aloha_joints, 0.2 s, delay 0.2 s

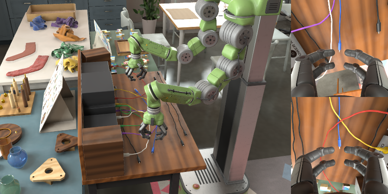R joints 4 -9 49 74 117 151 98, 481 -230 87, 0 -1 -100, 97 26 -1, 21, tips 18 -18 131, 18 18 130, -18 19 130, -18 -19 131. L joints 20 0 41 72 118 150 79, 488 346 87, 0 0 -100, -95 32 0, 21, tips 19 19 131, 18 -18 131, -18 -19 131, -18 19 130. Torso joints 729. Base. Camera 735 1472 1022, -15 -84 -53, -98 18 1
[0.349, 0.003, 0.717, 1.264, 2.059, 2.619, 1.383, 0.17, 0.019, 0.019, 0.131, 0.018, -0.018, 0.131, -0.018, -0.019, 0.131, -0.018, 0.019, 0.130, 0.077, -0.163, 0.853, 1.300, 2.036, 2.642, 1.703, 0.16, 0.018, -0.018, 0.131, 0.018, 0.018, 0.130, -0.018, 0.019, 0.130, -0.018, -0.019, 0.131, 0.729, 0.000, 0.000, 0.000]

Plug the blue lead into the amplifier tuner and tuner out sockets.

[0.327, -0.006, 0.600, 1.342, 2.160, 2.502, 1.492, 0.17, 0.019, 0.019, 0.131, 0.018, -0.019, 0.131, -0.018, -0.019, 0.131, -0.018, 0.019, 0.131, 0.045, -0.136, 0.698, 1.377, 2.147, 2.514, 1.833, 0.16, 0.018, -0.018, 0.131, 0.018, 0.019, 0.131, -0.018, 0.019, 0.131, -0.018, -0.019, 0.131, 0.729, 0.000, 0.000, 0.000]
